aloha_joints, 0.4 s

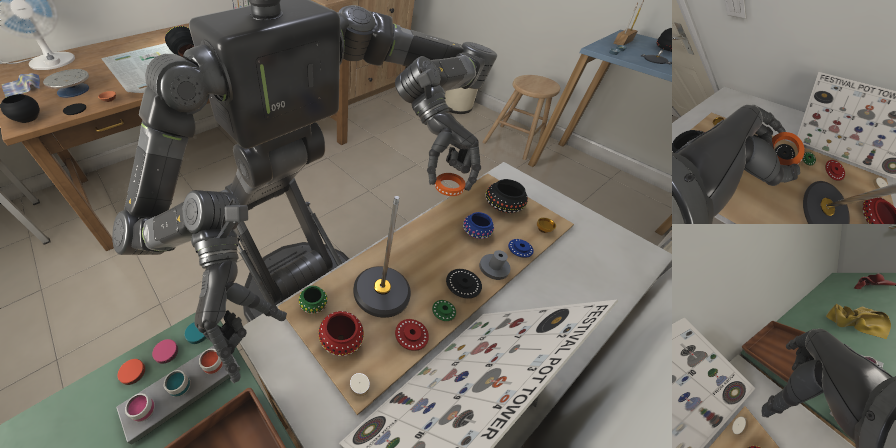R joints 9 36 -3 130 4 -86 102, 476 -338 994, 69 28 -67, 38 -93 0, 68, tips 15 -9 124, 15 103 125, 6 44 74, -10 40 66, -21 39 59. L joints 67 54 -67 139 31 -88 128, 442 138 1052, 41 -53 -75, -79 -61 0, 36, tips 15 -12 124, 15 -81 126, 6 -45 63, -10 -42 56, -22 -42 51. Torso joints 323. Base. Camera 742 -383 1515, -55 41 -73, 61 79 -1
[1.165, 0.936, -1.168, 2.425, 0.537, -1.532, 2.242, 0.38, 0.015, -0.012, 0.124, 0.015, -0.081, 0.126, 0.006, -0.045, 0.063, -0.010, -0.042, 0.056, -0.022, -0.042, 0.051, 0.153, 0.627, -0.045, 2.277, 0.067, -1.493, 1.782, 0.71, 0.015, -0.009, 0.124, 0.015, 0.103, 0.125, 0.006, 0.044, 0.074, -0.010, 0.040, 0.066, -0.021, 0.039, 0.059, 0.323, 0.000, 0.000, 0.000]

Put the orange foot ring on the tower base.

[1.341, 0.721, -1.119, 2.380, 0.736, -1.611, 2.161, 0.22, 0.016, -0.027, 0.122, 0.016, -0.066, 0.124, 0.006, -0.045, 0.063, -0.010, -0.042, 0.056, -0.021, -0.042, 0.051, 0.150, 0.626, -0.046, 2.275, 0.066, -1.489, 1.783, 0.70, 0.015, -0.009, 0.124, 0.015, 0.102, 0.125, 0.006, 0.044, 0.074, -0.010, 0.040, 0.067, -0.022, 0.039, 0.059, 0.324, 0.000, 0.000, 0.000]
